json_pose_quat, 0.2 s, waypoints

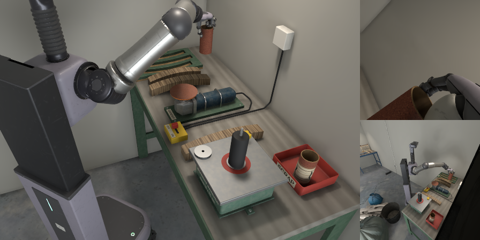R 638 -247 289, 29 -10 -95, 89 -33 31, 52, tips 13 7 104, 20 71 105, 5 72 105, -9 36 47. Base. Camera -496 -707 803, 68 35 -64, 46 -89 0
{"arm": {"position": [0.638, -0.247, 0.289], "rotation": [0.126, 0.811, 0.565, 0.090], "gripper": 0.052, "thumb": [0.013, 0.007, 0.104], "index": [0.020, 0.071, 0.105], "middle": [0.005, 0.072, 0.105], "ring": [-0.009, 0.036, 0.047]}, "base": [0.000, 0.000, 0.000]}

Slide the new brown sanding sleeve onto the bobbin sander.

{"arm": {"position": [0.596, -0.199, 0.323], "rotation": [0.117, 0.817, 0.559, 0.081], "gripper": 0.037, "thumb": [0.013, 0.021, 0.103], "index": [0.019, 0.065, 0.105], "middle": [0.005, 0.064, 0.104]}, "base": [0.000, 0.000, 0.001]}
